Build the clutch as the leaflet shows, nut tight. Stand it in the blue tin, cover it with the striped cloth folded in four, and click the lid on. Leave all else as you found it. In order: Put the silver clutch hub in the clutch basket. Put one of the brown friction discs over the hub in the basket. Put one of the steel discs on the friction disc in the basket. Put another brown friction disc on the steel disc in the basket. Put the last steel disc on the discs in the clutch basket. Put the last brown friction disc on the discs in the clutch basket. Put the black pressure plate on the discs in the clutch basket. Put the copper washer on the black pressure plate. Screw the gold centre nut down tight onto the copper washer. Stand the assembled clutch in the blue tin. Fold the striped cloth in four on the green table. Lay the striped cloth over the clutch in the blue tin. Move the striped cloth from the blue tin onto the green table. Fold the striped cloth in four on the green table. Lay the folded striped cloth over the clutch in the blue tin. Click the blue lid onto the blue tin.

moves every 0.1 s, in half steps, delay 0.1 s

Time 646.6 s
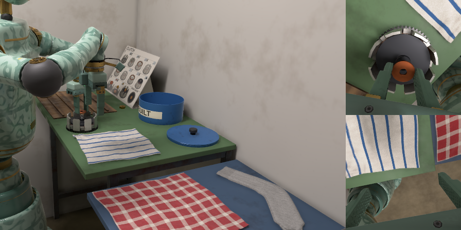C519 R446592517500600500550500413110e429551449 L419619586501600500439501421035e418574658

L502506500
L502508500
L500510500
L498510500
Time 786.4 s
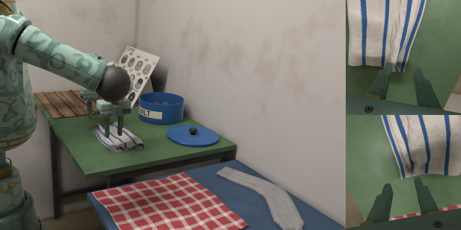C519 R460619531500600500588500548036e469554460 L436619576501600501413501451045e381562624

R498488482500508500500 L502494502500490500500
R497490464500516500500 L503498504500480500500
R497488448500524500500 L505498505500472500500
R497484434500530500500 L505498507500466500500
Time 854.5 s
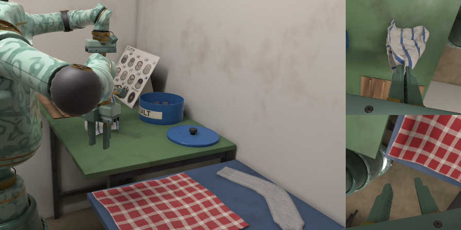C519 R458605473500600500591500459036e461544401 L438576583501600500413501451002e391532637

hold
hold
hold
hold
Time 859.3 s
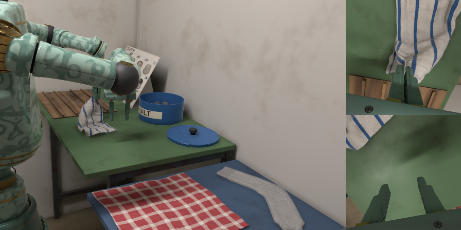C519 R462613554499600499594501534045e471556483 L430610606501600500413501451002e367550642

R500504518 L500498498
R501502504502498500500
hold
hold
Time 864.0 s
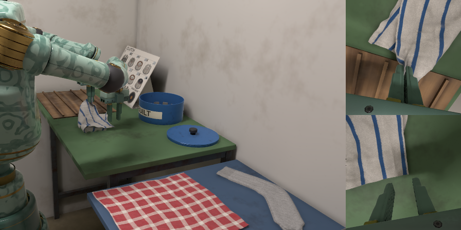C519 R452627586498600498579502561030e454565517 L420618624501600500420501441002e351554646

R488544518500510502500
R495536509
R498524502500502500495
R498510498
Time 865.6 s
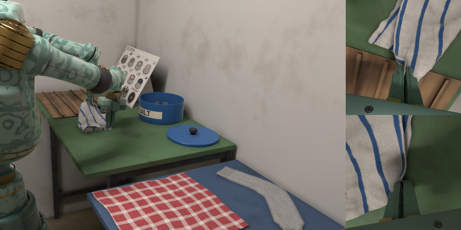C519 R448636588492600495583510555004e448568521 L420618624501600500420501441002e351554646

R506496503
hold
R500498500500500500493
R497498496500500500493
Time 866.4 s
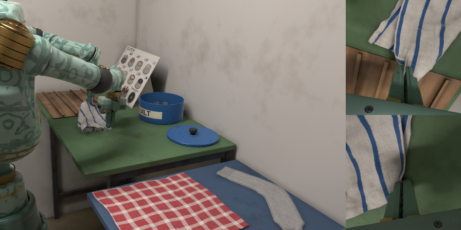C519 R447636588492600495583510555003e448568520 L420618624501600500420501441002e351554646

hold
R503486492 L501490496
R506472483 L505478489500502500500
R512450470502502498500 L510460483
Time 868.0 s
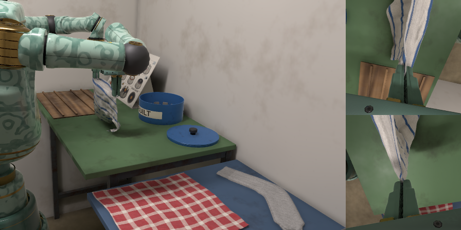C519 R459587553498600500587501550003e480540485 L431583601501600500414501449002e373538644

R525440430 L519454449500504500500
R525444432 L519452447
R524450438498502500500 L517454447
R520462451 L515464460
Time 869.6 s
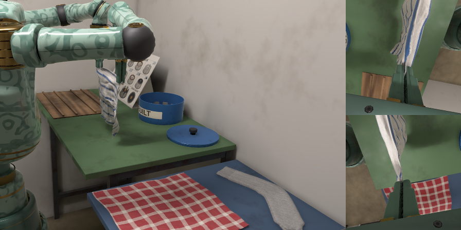C519 R465573536499600501587500549003e483529467 L437570585501600500413500451002e387527638

hold
hold
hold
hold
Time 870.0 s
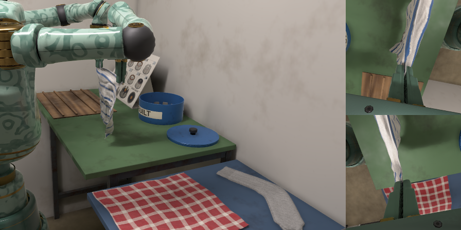C519 R465573536499600501587500549003e483529467 L437570585501600500413500451002e387527638

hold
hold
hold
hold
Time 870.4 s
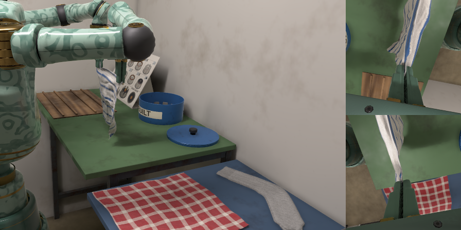C519 R465573536499600501587500549003e483529467 L437570585501600500413500451002e387527638

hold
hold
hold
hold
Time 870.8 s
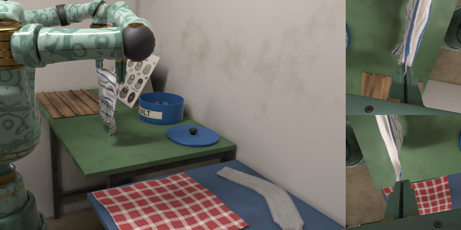C519 R465573536499600501587500549003e483529467 L437570585501600500413500451002e387527638

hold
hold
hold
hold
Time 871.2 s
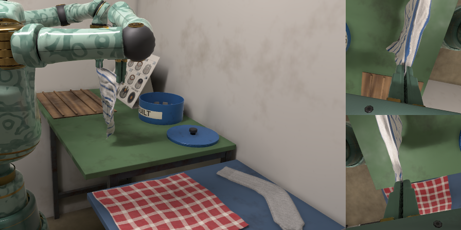C519 R465573536499600501587500549003e483529467 L437570585501600500413500451002e387527638

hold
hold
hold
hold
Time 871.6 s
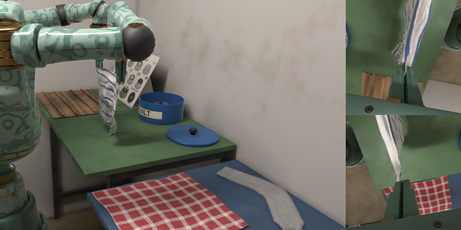C519 R465573536499600501587500549003e483529467 L437570585501600500413500451002e387527638

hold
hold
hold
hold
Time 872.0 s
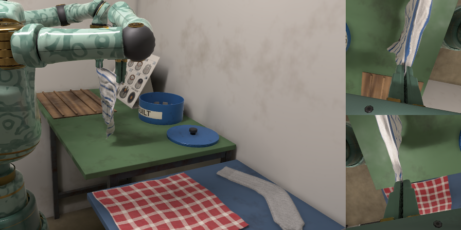C519 R465573536499600501587500549003e483529467 L437570585501600500413500451002e387527638

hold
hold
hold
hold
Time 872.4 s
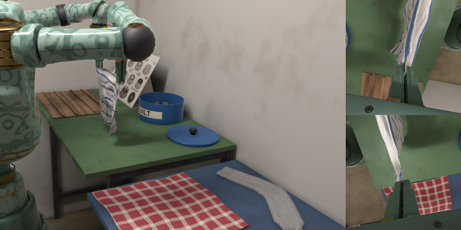C519 R465573536499600501587500549003e483529467 L437570585501600500413500451002e387527638

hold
R493500493 L488500500
R480500488 L479500493
R470498484498500498500 L470500484
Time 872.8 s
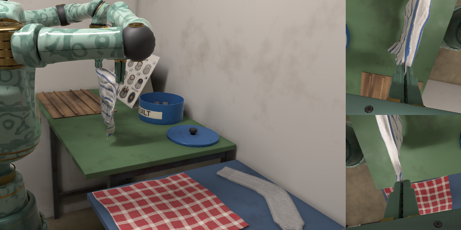C519 R463573535499600501587500549003e483529466 L435570584501600500413501451002e387526638

R466498484e499494504 L467502480504498501500
R470506486498500498500 L472510484
R478516489 L480516488
R500522500 L498524502
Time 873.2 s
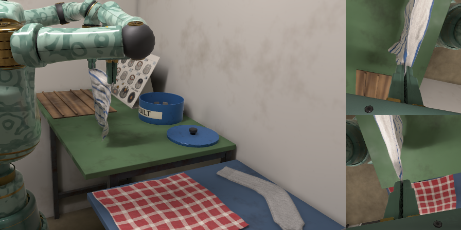C519 R457574533500600500587500549003e483529466 L429572581500600502413501450002e386525638

R520528512 L518528514
R531530518 L529532520
R533532520 L531534520e508538499
R535534520 L531536522
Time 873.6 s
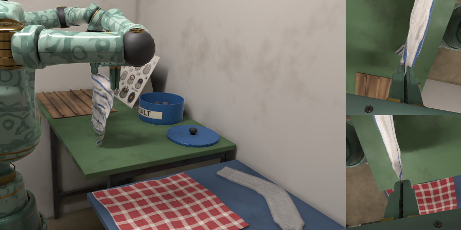C519 R462580536500600500587500549003e483534468 L434578583500600501413501450002e388531638

R537538519 L533540524
R539542521 L538542525
R539546523 L540546525
R541546523 L540548525
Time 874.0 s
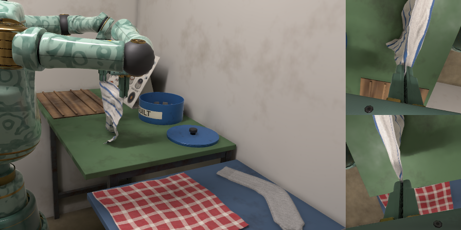C519 R469589540500600499587501549003e483541470 L442586588500600501413500450002e390538637

R541546523 L538548527
R544544524e492544517 L538546527
R544544524 L540546527
R543542522 L540544527
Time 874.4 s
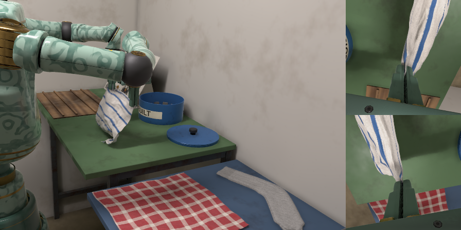C519 R478598545500600499587501549003e481549473 L451595593500600501413501450002e392546634

R543540522 L540542527
R544538524500502498500 L540538527
R544538524 L540538529
R544536524 L540538529
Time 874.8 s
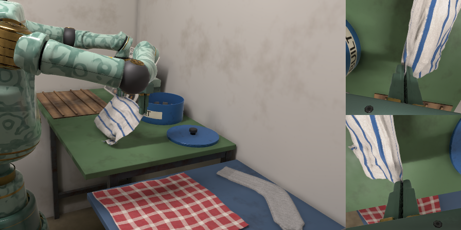C519 R488607550500600499587501549003e479555478 L460604598500600501413500450002e395551631

R541536523 L540536529
R535530518 L533530524
R526522513 L523524519
R515510506 L510514513
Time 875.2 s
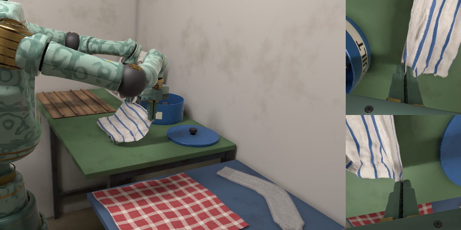C519 R494612553500600499587501549003e477558484 L467609602500600501413501450002e399555627

R506504501
R502500500 L499502504
hold
hold
hold
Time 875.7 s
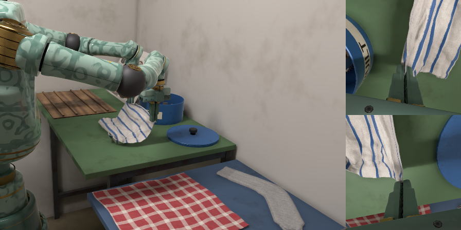C519 R494613554500600499587500549003e477558484 L467609602501600501413501450002e399555627

R502500498
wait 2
R496492497 L492494501
R487482494 L485484494
R474464487 L474466485
R461450481500500500500 L465452476
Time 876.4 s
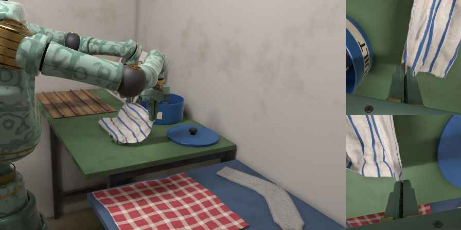C519 R493610553501600499587500549003e478557482 L466607601501600501413501450002e398553628

R455440478 L458444473
R452438476 L454442474
R452440474 L452440474498502502500
R454440474 L452440474e484464516
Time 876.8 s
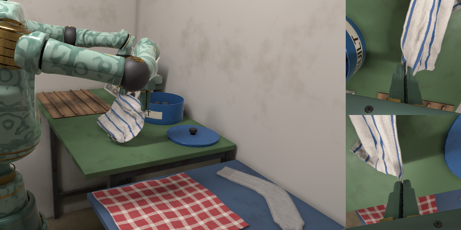C519 R483598549501600500587499549003e481549476 L457596596501600502413502450002e394545633

R454440474 L454440474
R454440474 L454442474
R456444476 L456446476
R461448477 L461450477
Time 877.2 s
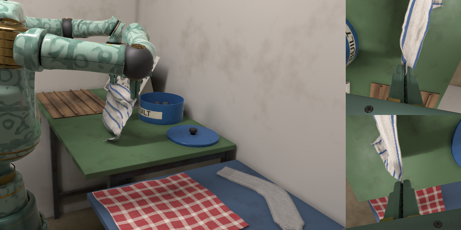C519 R474586544501600500587499549003e482539472 L448584590501600502413501451002e392537635

R463454479 L463454479
R463454481e501466492 L463456479
R463454481 L463456479
R463454479 L463456481
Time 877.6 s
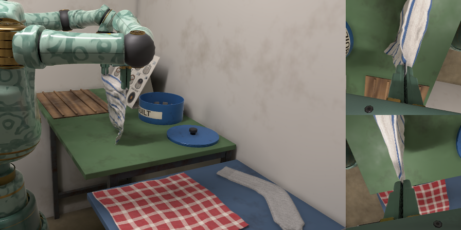C519 R466577539500600500587500549003e483532470 L440574586500600501413501451002e389529636

R463456479 L463456479
R463456479 L463456479
R469462482 L469462482
R476472487 L478470487
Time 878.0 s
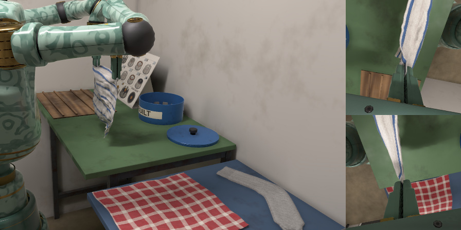C519 R458567535501600500587499549003e482523468 L432565581500600501413501451002e387521637

R487484492 L487484492
hold
hold
hold
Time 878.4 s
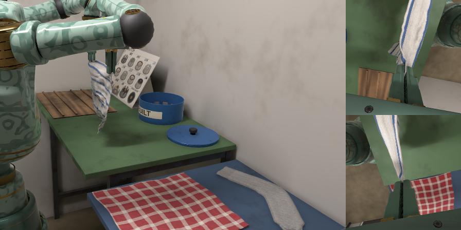C519 R457565534500600500587500549003e482521467 L430563580500600501413500451002e386519636

R498500500
hold
hold
hold
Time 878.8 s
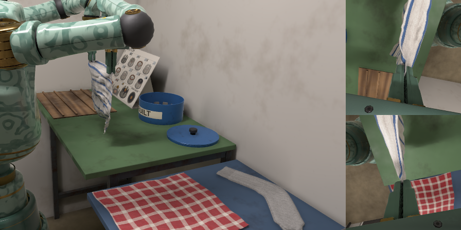C519 R457565534500600500587500549003e482521468 L430563580500600501413500451002e386519636

hold
hold
hold
hold
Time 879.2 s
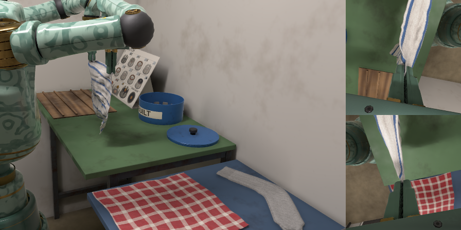C519 R457565534500600500587500549003e482521468 L430563580500600501413500451002e386519636

hold
hold
hold
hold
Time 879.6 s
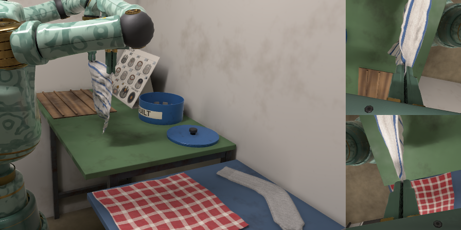C519 R457565534500600500587500549003e482521468 L430563580500600501413500451002e386519636

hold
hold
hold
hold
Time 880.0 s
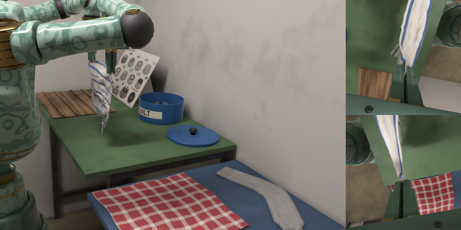C519 R457565534500600500587500549003e482521468 L430563580500600501413500451002e386519636

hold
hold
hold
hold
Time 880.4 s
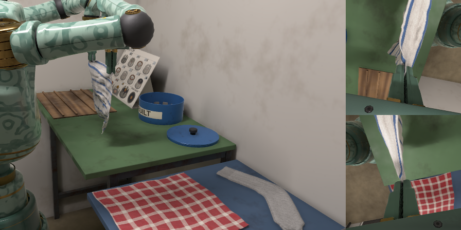C519 R457565534500600500587500549003e482521468 L430563580500600501413500451002e386519636

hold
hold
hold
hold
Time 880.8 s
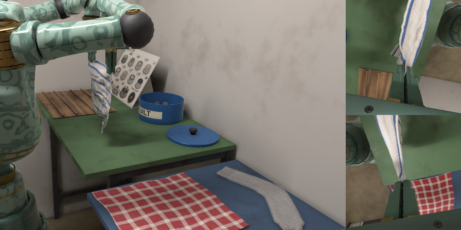C519 R457565534500600500587500549003e482521468 L430563580500600501413500451002e386519636

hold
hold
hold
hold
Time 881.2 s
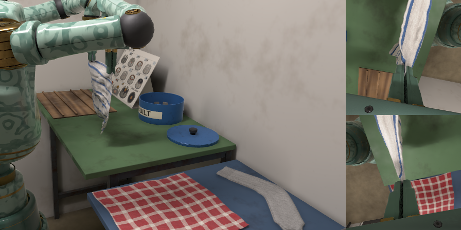C519 R457565534500600500587500549003e482521468 L430563580500600501413500451002e386519636

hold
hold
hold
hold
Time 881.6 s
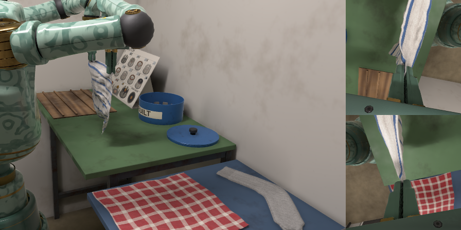C519 R457565534500600500587500549003e482521468 L430563580500600501413500451002e386519636

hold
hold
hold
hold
